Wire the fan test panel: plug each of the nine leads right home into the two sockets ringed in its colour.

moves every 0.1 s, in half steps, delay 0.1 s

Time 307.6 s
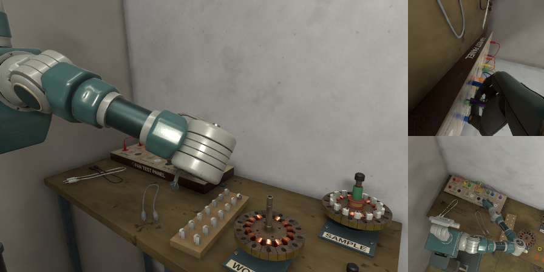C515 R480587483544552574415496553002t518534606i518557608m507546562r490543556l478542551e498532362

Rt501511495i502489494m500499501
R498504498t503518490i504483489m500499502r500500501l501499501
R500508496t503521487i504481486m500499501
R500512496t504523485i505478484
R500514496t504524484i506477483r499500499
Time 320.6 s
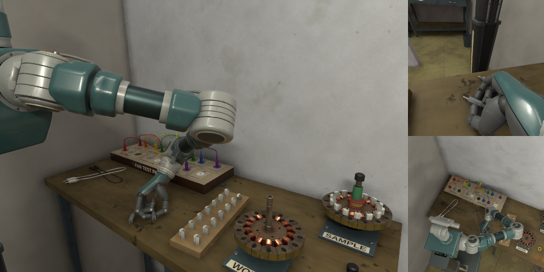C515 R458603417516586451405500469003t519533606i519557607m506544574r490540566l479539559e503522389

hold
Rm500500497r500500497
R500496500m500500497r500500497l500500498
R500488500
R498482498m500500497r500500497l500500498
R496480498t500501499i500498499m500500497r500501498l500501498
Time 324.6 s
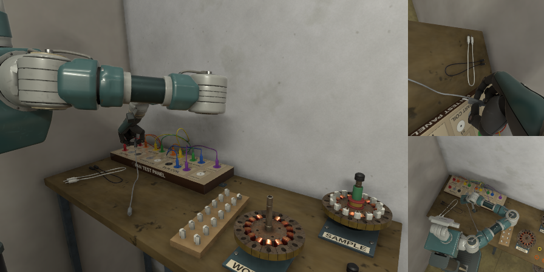C515 R428566492524589539404516523001t517535606i520556608m506545563r490543556l478542551e498513414

R455500598537514496500
R455502598539514496500e459536558
R455502598539516494500e454546555
R455500596539516494500
R455502596537516496500
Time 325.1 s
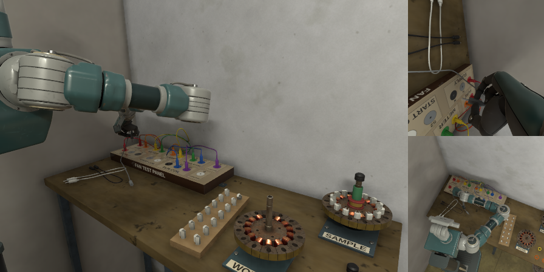C515 R417565519534571562409509541001t517535606i520556608m506545563r490543556l478542551e486524430

R458510590535516494500
R463518580533514494500
R474538553527510495500
R487556529519508496500
R495558509512506497500
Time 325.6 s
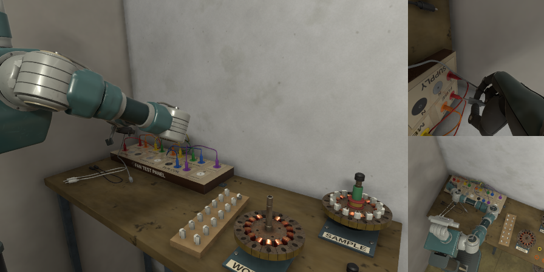C515 R410572538544553573414501552001t517535606i520556608m506545563r490543556l478542551e471540437

R496546500508502499500t503509496i500491495r499501499
R498526498t503506498i500494497m500500499
Rt502504498i500495497
R498502500i501496498
hold
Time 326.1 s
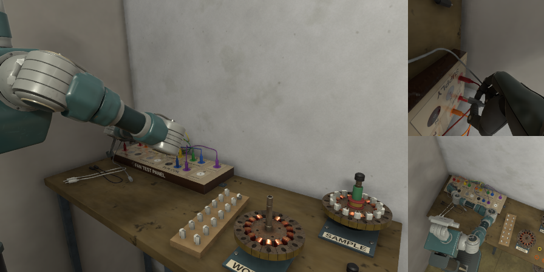C515 R410578538545550574415499553002t519534606i519557608m506545562r489543556l478542551e469546434

R498502498t501505498
R498512500500500498500
R496524500t499506498i500495498
R496528500498500498500
R496524500498500498500
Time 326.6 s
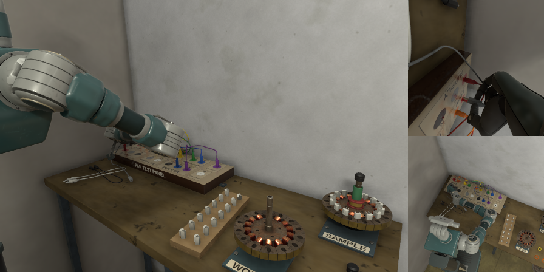C515 R410582538546550574415500553002t518534607i518557608m506545562r489543556l478542551e468547434

R496518500
R496516498e498502502
R498514498
R498512500
hold
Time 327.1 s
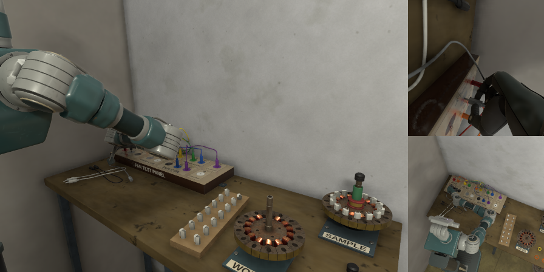C515 R410586538546550574415501552002t517534607i518557608m506545562r489543556l478542551e466549434

Rt501507497i501493497
R500506500t502508496i502492496m500500501
Rt502509496i502491495
Rt502510495i502490494
Rt502511495i501489494
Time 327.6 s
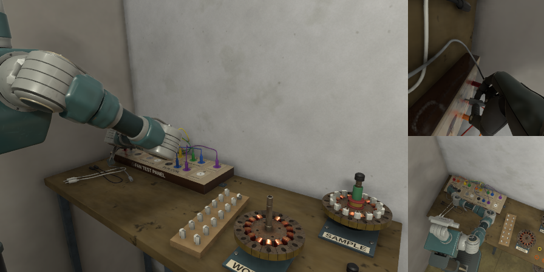C515 R409587538546550574415501552001t516535606i519557608m506545563r489543556l478542551e466549434

R502504498t503514493i503486492
R504506496t504521487i504480486r500499501
R507510495t505525484i506477483
R507516493t505524483
R507522493t505524483i506476482r500501499
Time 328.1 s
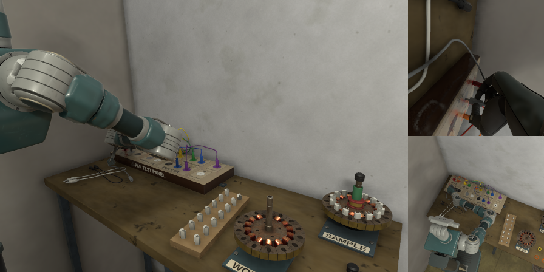C515 R410587538546549574415500552000t517536606i518557608m506545563r490542557l478542551e467550433

R507524495
R505526494
R505530492
R507532493
R507532493
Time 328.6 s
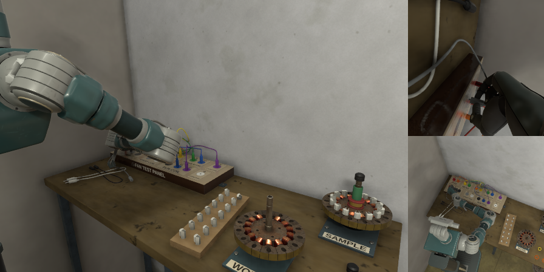C515 R410590538545549574415500552000t516537606i518558609m506545563r490543556l478542551e466551432

R505522492
R505518494
R502510496
R502504496
R500500496
R500500496
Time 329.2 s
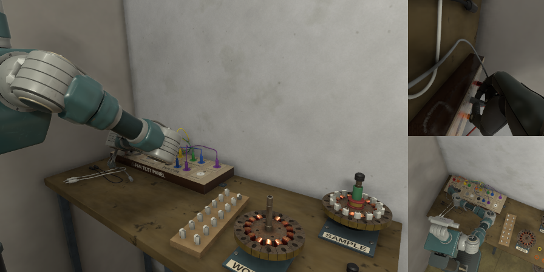C515 R410589538545550574415500552000t517537606i518558609m506545563r490543556l478542551e466551432

R500502496
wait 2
Rt503522485i505477482r500499501
Rt502511494i503488491m500499505r500498503l500500502
Rt501498500i500502497m500498508r500499505l501497505
Rt500492501i499507499m500500507r500499506l501497507
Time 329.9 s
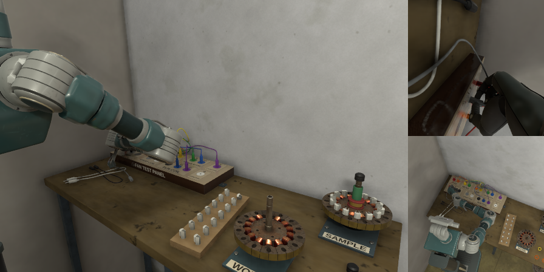C515 R410589538546550574415501552000t517537606i518558609m506544566r490542558l478542552e466551432

Rt500491501i499508500m500500503r500499504
Ri499506500m500500502r500500502l501500504
Rt500498500i500502500m500500502r500500502
Rm500500504r500500502
Ri500499500m500500503r500500502
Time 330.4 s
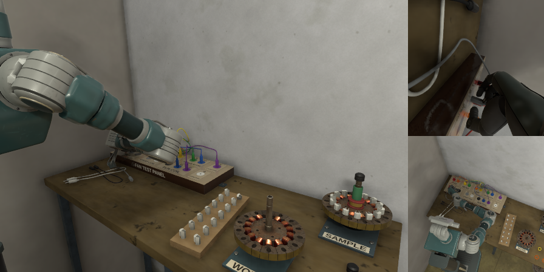C515 R411590537546550573415501553012t517528607i517566608m506544572r490541564l479539559e466551432

Ri500499500
R494496495r500499501
R489494487
R486486478r500499501
R481474472496500502500
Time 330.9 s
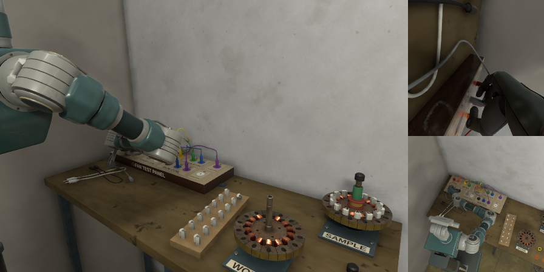C515 R410589536546550574415501553011t517529606i517565608m506543574r490540566l479539560e467551431

R483452476491500505500
R490430485489500507500
R495426491487500507500e521446527
R495440493489500505500e515452524
R494462495494500503500
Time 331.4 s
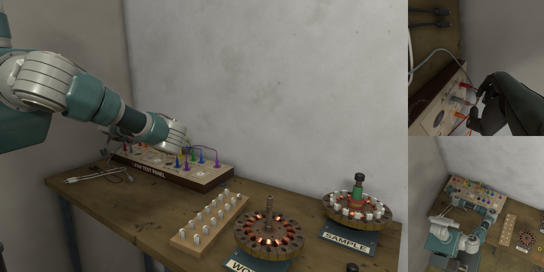C515 R407574531543558569415501552011t517529606i517565608m506543574r490540566l479539560e472541436

hold
hold
hold
hold
R496498496496498500500t500499500i500501500
R497496494490494501500
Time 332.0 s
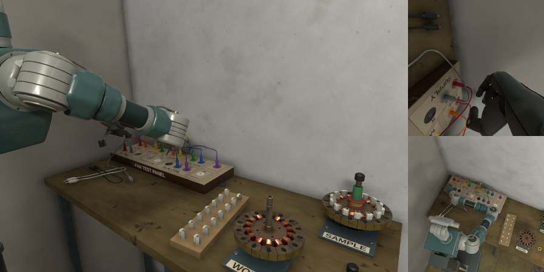C515 R406571530542560568415501552011t517529606i518565608m506543574r490540566l479539560e472540436

R499498490482488500500
R499500488476484499500
R500500486472482501500
R500500484470480501500
R500500482468480498500
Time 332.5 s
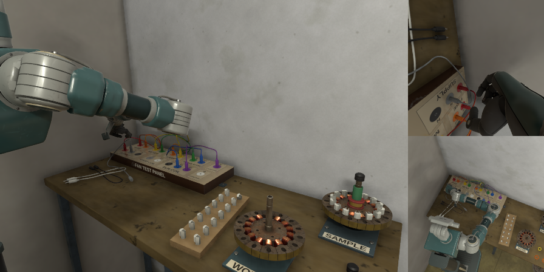C515 R406571527534573560409510539012t517528606i518566608m506543575r490540566l479539560e476528439

R500500482468480496500
R496500479468480498500
R498500480466482498500
R498500480466482498500
R498500478468480498500
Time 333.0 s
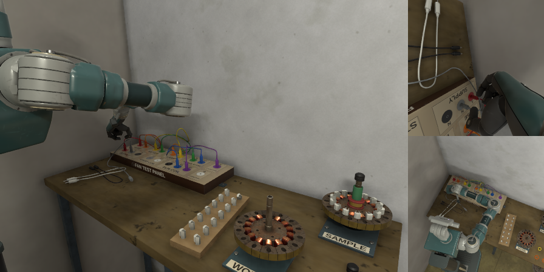C515 R406572522526587542404520518012t517528606i518566608m506543575r490540566l479539560e475518444

R497500477468480498500
R498500478468480498500
R498500478468480498500
R498500478468482496500
R497500477468482496500
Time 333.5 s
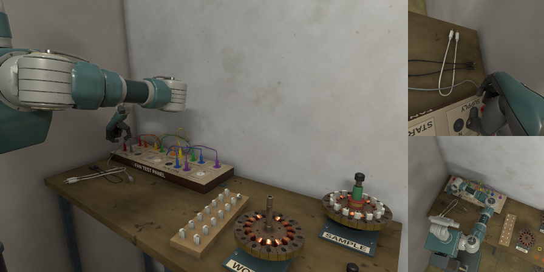C515 R406572515521596519403522493012t517528606i518566608m506543575r490540566l479539560e470516449

R498500478468480498500
R498500478468480498500
R498500478470482497500
R497500477470482497500e459494524
R498500478468480498500
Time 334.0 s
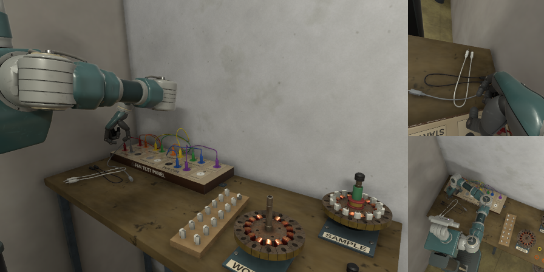C515 R406572508521598495406518470012t517528606i518566608m506543575r490540566l479539560e461516454

R498500478468480498500
R499502476468480496500
R499502476468480496500
R498504478470482497500
R498524482472482497500
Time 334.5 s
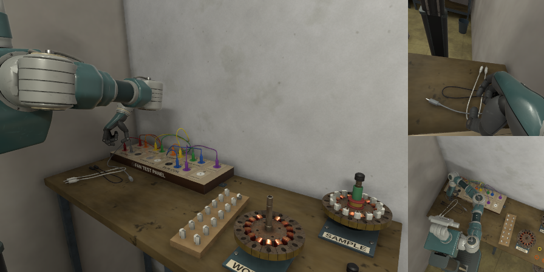C515 R406573502524593474414508451012t517528606i518566608m506543575r490540566l479539560e450517459

R498542486476484495500
R497546492484490496500
R498538496492494497500
R500522496
hold
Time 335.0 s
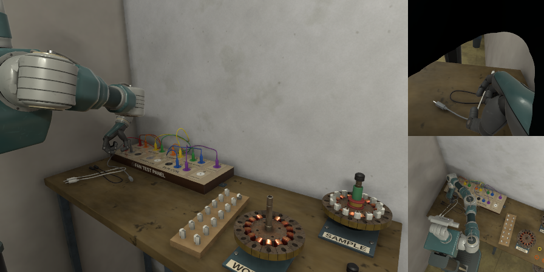C515 R406582499530587460420500440012t517528606i518566608m506543575r490540566l479539560e434523462

R500500496500500500500
hold
R498498498
hold
hold
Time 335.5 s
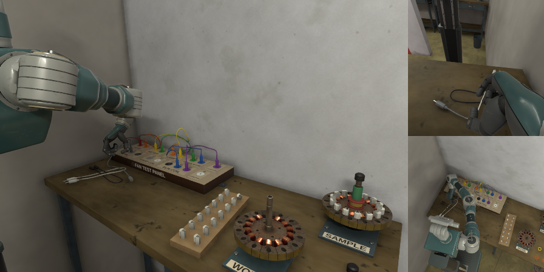C515 R407583499530587460420500440012t517528606i518566608m506543575r490540566l479539560e433523462

Re496486504
Re493478507
Re493476507
Re491478507
Re489478507
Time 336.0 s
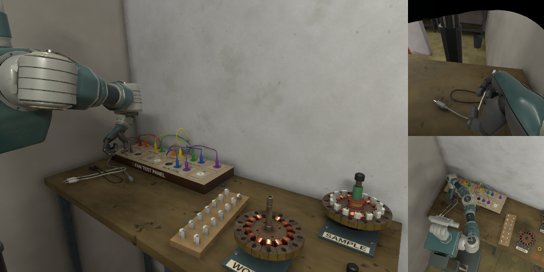C515 R407583499530587460420500440012t517528606i518566608m506543575r490540566l479539560e433518463

R498500496e487480509
Re487482507
Re485482506
R500498496e485484506
Re490490503
